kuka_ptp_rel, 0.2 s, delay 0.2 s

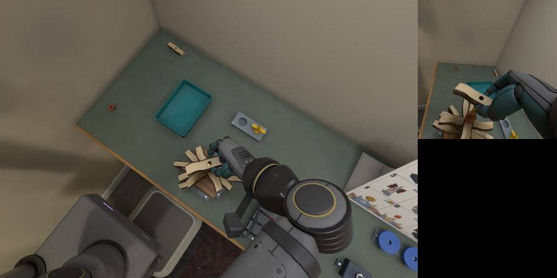R joints 65 38 56 72 14 89 -57, 456 -79 334, -32 27 -91, 64 77 0, 9, tips 13 24 104, 13 53 105, 5 37 53. Torso joints 573. Base. Camera 416 -97 729, 19 13 -97, 57 -82 0

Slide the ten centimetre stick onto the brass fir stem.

PTP_REL {A1 0.16, A2 0.05, A3 -0.07, A4 0.68, A5 -0.02, A6 -0.56, A7 -0.35}
GRIP(0.0)
